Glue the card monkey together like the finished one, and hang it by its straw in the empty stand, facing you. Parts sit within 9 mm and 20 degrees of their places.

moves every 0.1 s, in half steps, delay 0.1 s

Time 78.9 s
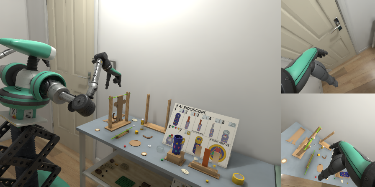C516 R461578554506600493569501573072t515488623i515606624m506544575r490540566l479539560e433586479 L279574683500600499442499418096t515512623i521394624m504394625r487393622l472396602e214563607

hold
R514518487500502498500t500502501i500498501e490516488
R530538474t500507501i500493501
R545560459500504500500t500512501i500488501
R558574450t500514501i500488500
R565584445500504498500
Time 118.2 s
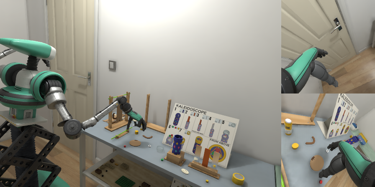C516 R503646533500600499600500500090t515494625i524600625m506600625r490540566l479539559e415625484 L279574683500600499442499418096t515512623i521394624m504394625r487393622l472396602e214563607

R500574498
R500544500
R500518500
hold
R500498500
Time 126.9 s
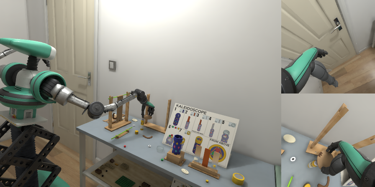C516 R522639586499600500576500565059t514510625i524583625m507587625r490543556l478541551e439608521 L279574683500600499442499418096t515512623i521394624m504394625r487393622l472396602e214563607

hold
R500500500
hold
hold
R500500502
R501500506
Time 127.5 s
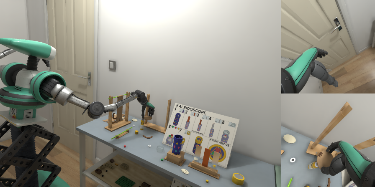C516 R522640587500600500576500565059t514510625i524583625m507587625r490543556l478541551e439609522 L279574683500600499442499418096t515512623i521394624m504394625r487393622l472396602e214563607

R501500508
R501498508
R501500506
R501504504
R500506502
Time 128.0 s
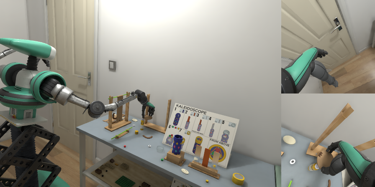C516 R523640589500600500576500565059t514510625i524583625m507587625r490543556l478541551e439608524 L279574683500600499442499418096t515512623i521394624m504394625r487393622l472396602e214563607

R500506500
hold
R500502500
R500502500
hold
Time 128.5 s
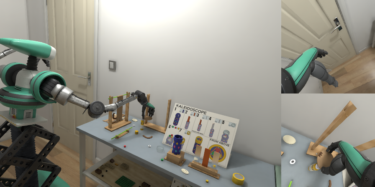C516 R523642589500600500576500565059t514510625i524583625m507587625r490543556l478541551e438608524 L279574683500600499442499418096t515512623i521394624m504394625r487393622l472396602e214563607

R500502500
R500502500
hold
R500502498
R500502498
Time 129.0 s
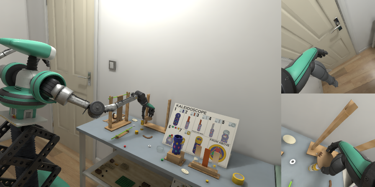C516 R523642589500600500576500565059t514510625i524583625m507587625r490543556l478541551e438609524 L279574683500600499442499418096t515512623i521394624m504394625r487393622l472396602e214563607

R500502500
R500502500
R500502500
R500502500
R500502500
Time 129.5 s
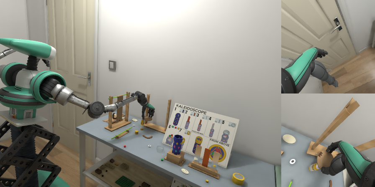C516 R523643589500600500576500565059t514510625i524583625m507587625r490543556l478541551e438609524 L279574683500600499442499418096t515512623i521394624m504394625r487393622l472396602e214563607

R500502500
R500500500
hold
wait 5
R500500498
R500496498
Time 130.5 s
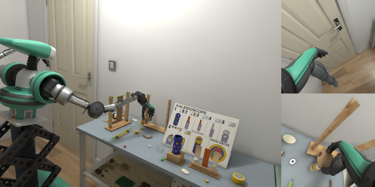C516 R523643589500600500576500565059t514510625i524583625m507587625r490543556l478541551e438609524 L279574683500600499442499418096t515512623i521394624m504394625r487393622l472396602e214563607

R500490500
R499490506
R496496511
R496506509
R499508504
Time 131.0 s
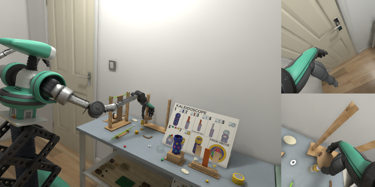C516 R522642590500600500576500565059t514510625i524582625m507587625r490543556l478541551e438609524 L279574683500600499442499418096t515512623i521394624m504394625r487393622l472396602e214563607

hold
hold
R500496500
R498492500
R497492505
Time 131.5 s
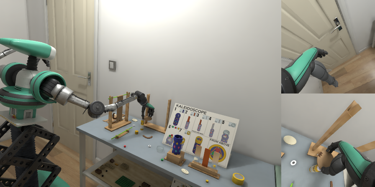C516 R522642590500600500576500565059t514510625i524582625m507587625r490543556l478541551e438609525 L279574683500600499442499418096t515512623i521394624m504394625r487393622l472396602e214563607

R494496509
R496504509
R499508504
hold
R500502500
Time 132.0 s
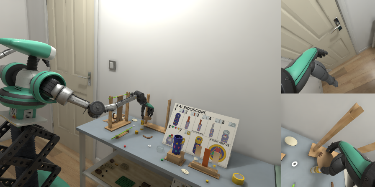C516 R522643592500600500576500565059t514510625i524583625m507587625r490543556l478541551e438609525 L279574683500600499442499418096t515512623i521394624m504394625r487393622l472396602e214563607

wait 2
R500494500
R498490498
R490490490
R480496481
R477500478
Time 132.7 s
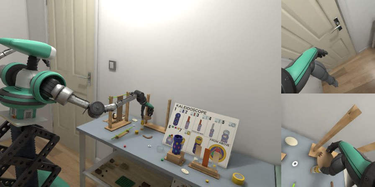C516 R521642591500600500576500565059t514510625i524582625m507587625r490543556l478541551e438610524 L279574683500600499442499418096t515512623i521394624m504394625r487393622l472396602e214563607

R482500479
R488506488
R495508497
R500508500
hold
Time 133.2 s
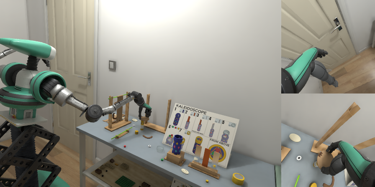C516 R517643587500600501576500565059t514510625i524582625m507587625r490543556l478541551e437613518 L279574683500600499442499418096t515512623i521394624m504394625r487393622l472396602e214563607

R500496500
R498492498
R491492496
R484496491
R486504492
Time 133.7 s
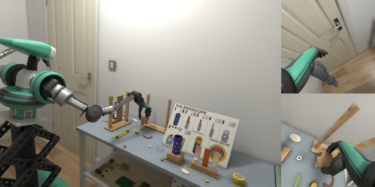C516 R516642587500600501576500565059t514510625i524582625m507587625r490543556l478541551e436613517 L279574683500600499442499418096t515512623i521394624m504394625r487393622l472396602e214563607

R495508497
hold
hold
R500496500
R498492498
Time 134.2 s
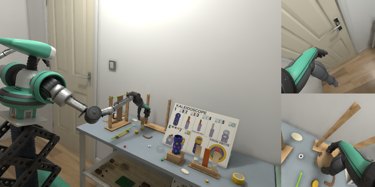C516 R515643586500600501576500565059t514510625i524582625m507587625r490543556l478541551e436614515 L279574683500600499442499418096t515512623i521394624m504394625r487393622l472396602e214563607

R491492494
R484496491
R486504492498498500500
R493508497
hold
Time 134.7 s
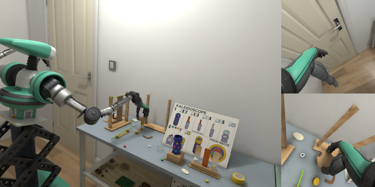C516 R512642585500600500576500565059t514510625i524582625m507587625r490543556l478541551e435614512 L279574683500600499442499418096t515512623i521394624m504394625r487393622l472396602e214563607

hold
hold
R500496500
R498490498
R487490496
R474496493
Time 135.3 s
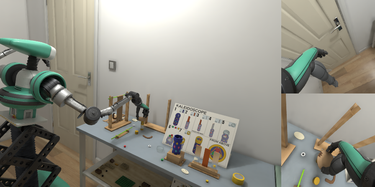C516 R512642584500600500575500566059t514510625i524582625m507587625r490543556l478541551e435615511 L279574683500600499442499418096t515512623i521394624m504394625r487393622l472396602e214563607

R470500491
R474502493
R485504497
R494510499
hold
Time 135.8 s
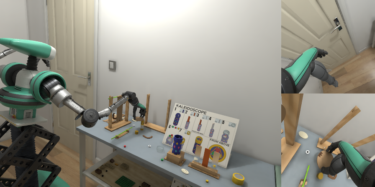C516 R506642583500600500575500566059t514510625i524582625m507587625r490543556l478541551e433616507 L279574683500600499442499418096t515512623i521394624m504394625r487393622l472396602e214563607

hold
R500496500
R502492498
R505492493
R506496491
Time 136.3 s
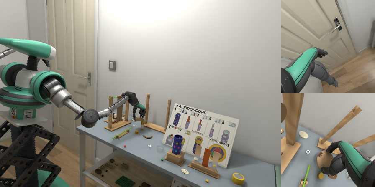C516 R506642583500600500575500566059t514510625i524582625m507587625r490543556l478541551e433616507 L279574683500600499442499418096t515512623i521394624m504394625r487393622l472396602e214563607

R505504493
R501508496
R500506498
hold
R500496500
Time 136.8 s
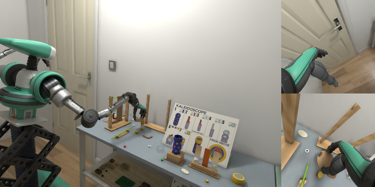C516 R507643581500600500575500566059t514510625i524582625m507587625r490543556l478541551e433616506 L279574683500600499442499418096t515512623i521394624m504394625r487393622l472396602e214563607

R502492500
R505492495
R506498491
R505504493
R502508498
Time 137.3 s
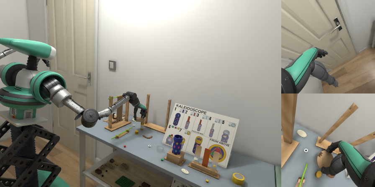C516 R508642580500600500575500566059t514510625i524582625m507587625r490543556l478541551e433616506 L279574683500600499442499418096t515512623i521394624m504394625r487393622l472396602e214563607

hold
R500502500
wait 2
R500496500
R500492502
R497494505
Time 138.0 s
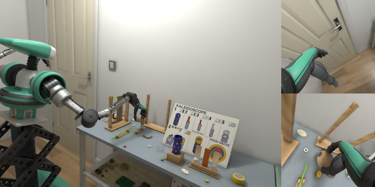C516 R508642580500600500575500566059t514510625i524582625m507587625r490543556l478541551e433616506 L279574683500600499442499418096t515512623i521394624m504394625r487393622l472396602e214563607

R491498508
R493504507
R496508503
R500506500
hold
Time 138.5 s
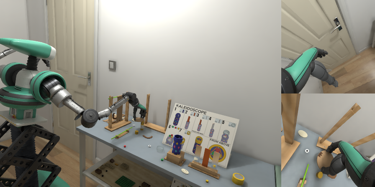C516 R507643581500600500575500566059t514510625i524582625m507587625r490543556l478541551e433616506 L279574683500600499442499418096t515512623i521394624m504394625r487393622l472396602e214563607

R500498500
R500492500
R497492505
R494496509
R496504509
R499508504
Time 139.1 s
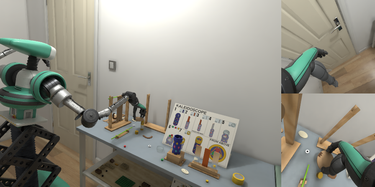C516 R506642583500600500575500566059t514510625i524582625m507587625r490543556l478541551e433616507 L279574683500600499442499418096t515512623i521394624m504394625r487393622l472396602e214563607

R500508500
hold
hold
R500500500
R500496500
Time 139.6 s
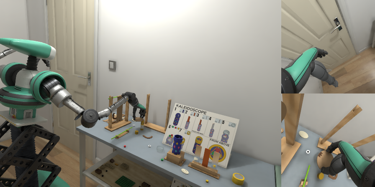C516 R506643583500600500575500566059t514510625i524582625m507587625r490543556l478541551e433617507 L279574683500600499442499418096t515512623i521394624m504394625r487393622l472396602e214563607

R500492500
R500490498
R500488498
R500484500
R500478500500504500500
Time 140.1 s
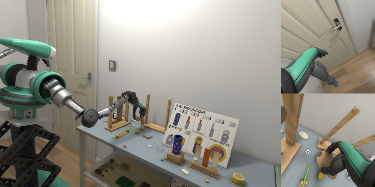C516 R506641583500600500575500566059t514510625i524582625m507587625r490543556l478541551e434616507 L279574683500600499442499418096t515512623i521394624m504394625r487393622l472396602e214563607

R500470500500506500500
R500438500500508500500
R498406500500512500500
R498384498500514500500
R496380501500516500500
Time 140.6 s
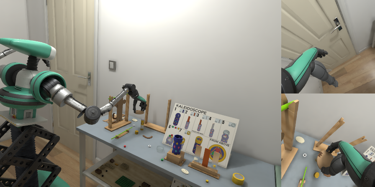C516 R506625583500600500580500560059t514510625i524582625m507587625r490543556l478541551e436612509 L279574683500600499442499418096t515512623i521394624m504394625r487393622l472396602e214563607

R490382510500518500500
R481388526500522500500
R464404548500526500500
R448424569500530500500
R437454585500532502500
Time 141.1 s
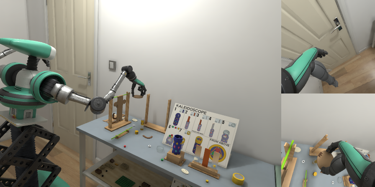C516 R499595592500600500592500540059t514510625i524582625m507587625r490543556l478541551e442599526 L279574682500600499442499418096t515512623i521394624m504394625r487393622l472396602e214563607

R430476593500532502500
R429492597500530500500
R429498597500530500500
R428502595500530500500
R428504595500528500500e475464572
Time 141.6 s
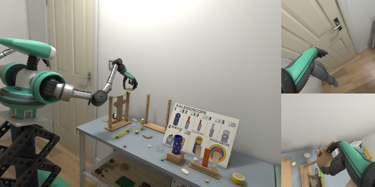C516 R480592617500600500599500512059t514510625i524582625m507587625r490543556l478541551e437595549 L279574683500600499442499418096t515512623i521394624m504394625r487393622l472396602e214563607

R430518593500530500500e484446554
R435534588500532502500e481448550
R447564573502532502500e471482550
R458588559502530500500e464516546
R473606538500524500500e471538528
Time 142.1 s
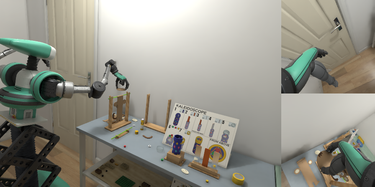C516 R465602637500600500599500487059t514510625i524582625m507587625r490543556l478541551e432587561 L279574683500600499442499418096t515512623i521394624m504394625r487393622l472396602e214563607

R487618519500518502500e480550512
R497620507502516502500
R500620502502514500500
R500620498500514500500
R500618500500514500500
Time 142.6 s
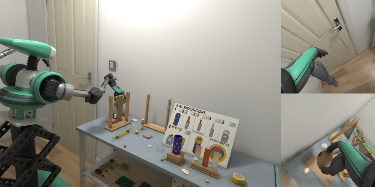C516 R463636641500600500595500469059t514510625i524582625m507587625r490543556l478541551e425601565 L279574683500600499442499418096t515512623i521394624m504394625r487393622l472396602e214563607

R500612500500514500500
R500604500500512500500
R500580500500508500500
R500554500500506500500
R500526500
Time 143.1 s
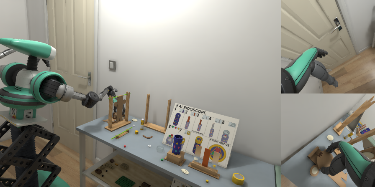C516 R463659641499600500592500461059t514510625i524582625m507587625r490543556l478541551e419608567 L279574683500600499442499418096t515512623i521394624m504394625r487393622l472396602e214563607

hold
hold
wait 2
R500500498
R499502496
R499502492502498500500
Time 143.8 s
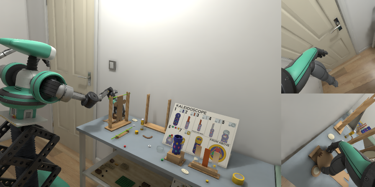C516 R463661641499600500592500460059t514510625i524582625m507587625r490543556l478541551e418608568 L279574683500600499442499418096t515512623i521394624m504394625r487393622l472396602e214563607

R497504494
R499506496
R500504500
hold
R500502500e502492502
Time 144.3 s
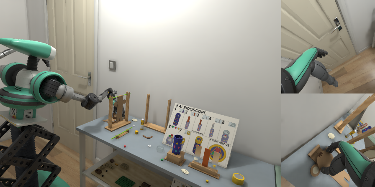C516 R462662640500600501592501461059t514510625i524582625m507587625r490543556l478541551e419610566 L279574683500600499442499418096t515512623i521394624m504394625r487393622l472396602e214563607

Re502492502
R502502500
hold
R500502500
R500502500
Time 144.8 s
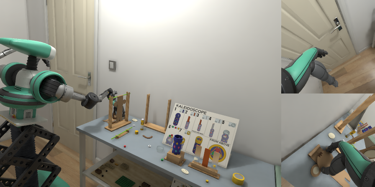C516 R462663640500600501592501461059t514510625i524582625m507587625r490543556l478541551e419609566 L279574683500600499442499418096t515512623i521394624m504394625r487393622l472396602e214563607

R500502498
hold
R500502500
hold
R500502500
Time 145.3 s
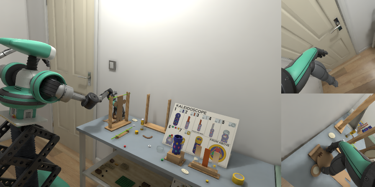C516 R462664640500600501592501461059t514510625i524582625m507587625r490543556l478541551e418609566 L279574683500600499442499418096t515512623i521394624m504394625r487393622l472396602e214563607

R500500500
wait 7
R500502500
hold
hold
hold
R500504500
hold
hold
hold
R500502498498500500500
hold
hold
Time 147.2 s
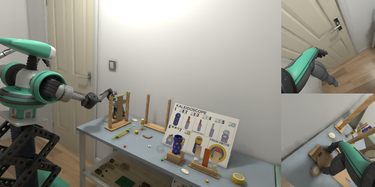C516 R462664640500600500592500461059t514510625i524582625m507587625r490543556l478541551e418609566 L279574683500600499442499418096t515512623i521394624m504394625r487393622l472396602e214563607

R500500500t501513499i499495500m500493499r500499502l501500501
R500498500t501502500i500502500m500498500r500498506l501499503
R500494500t501496500i500506500m500501500r500498508l501498507
R500490500t501495500i500506500m500502500l501498507
R500484500t500495500r500499504
R500478498r500500502
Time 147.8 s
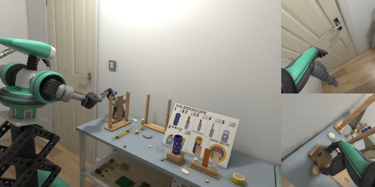C516 R462663640500600500592500461066t515507625i524588625m507588625r490541564l479539558e418609566 L279574683500600499442499418096t515512623i521394624m504394625r487393622l472396602e214563607

R500470498t500499500r500500501l500500501
R500470500r500500501
R500482500
R500494500
hold
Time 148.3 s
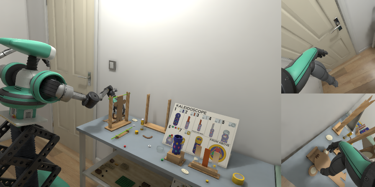C516 R462657640500600500592500461069t515505625i524588625m507589625r490540566l479539560e420608566 L279574683500600499442499418096t515512623i521394624m504394625r487393622l472396602e214563607

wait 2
Rt500498500i498504500m499491498
Rt500492500i496510500m498471486
Rt500486499i494514499m499460468
Rt500486498i493513498m501467455
Rm501484465
Rm501496482
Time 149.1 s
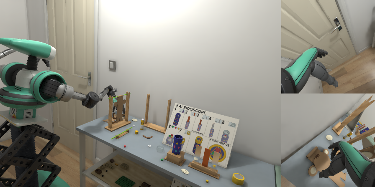C516 R462657640500600500592500461069t515491624i517605624m506545585r490540566l479539560e420608566 L279574683500600499442499418096t515512623i521394624m504394625r487393622l472396602e214563607

Rt500498500
hold
Rm500500499
R500492500t500509501i500496501
R500468500500498500500t500515502i500491502
R500440500500494500500t500515499i500489501
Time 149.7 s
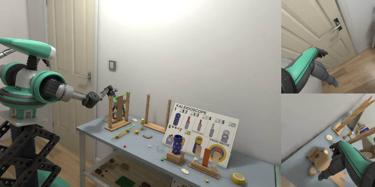C516 R462656640500600500592500461065t515493624i515603624m506543574r490540566l479539560e420607566 L279574683500600499442499418096t515512623i521394624m504394625r487393622l472396602e214563607

R500410500500492500500t500512494i500487498
R500390498500490500500t500511487i500488492
R500376498500488500500t501510485i500487485
R503374493500488500500t501509488i501489485e526450497
R511376484500486500500t501512494i501490491e528448489
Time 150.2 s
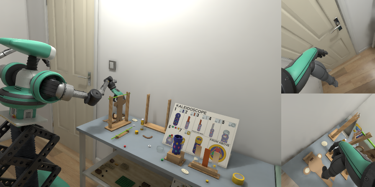C516 R462629640500600500595500469033t516514611i515580614m506543574r490540566l479539560e426598564 L279574683500600499442499418096t515512623i521394624m504394625r487393622l472396602e214563607

R522384467500484500500t501510498i501490497e539446470
R537396446500480500500t501511499i501490499e551446448
R549414426498478500500t500502500i500499499e554460429
R559434412498478502500t500500498i501497498m500500498r500500498l500500499e549478415
R565450404500478502500t500495500i501496500m500500501r500499500l501500500e543488406
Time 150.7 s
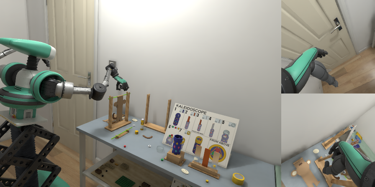C516 R470604629500600500599499484014t517527607i517568608m506543574r490540566l479539560e436588554 L279574683500600499442499418096t515512623i521394624m504394625r487393622l472396602e214563607

R569462401500476500500t500501500i500496501m500500501r500500501
R570466399500476500500t501503501i500497501m500500501r500500501l500500501
R568468397500478500500
R568468397500478500500t501504500
R568468399500478500500t500504498i501495498m500500499r500500499l500500499
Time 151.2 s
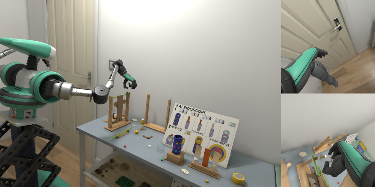C516 R489592601500600500600500507012t518527607i518565608m506543574r490540566l479539560e445585524 L279574683500600499442499418096t515512623i521394624m504394625r487393622l472396602e214563607

R570468399500478500500t500499500i500499500
R570468399500478500500t500500499i500499500m500501500e498478423
R568474397500478500500t500500501i500502501m500500501
R568490397500476498500i500501500m500500501r500500501l500500501
R565518404500474498500
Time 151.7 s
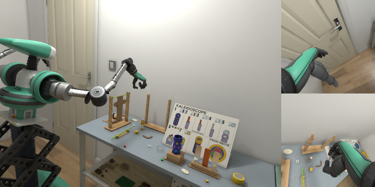C516 R506586577499600500597501525009t518529606i518563608m506544574r490540565l479539559e445581508 L279574683500600499442499418096t515512623i521394624m504394625r487393622l472396602e214563607

R554558422500476500500
R539592446500478500500
R521612472500482498500
R508622490500486498500
R500626500500488500500
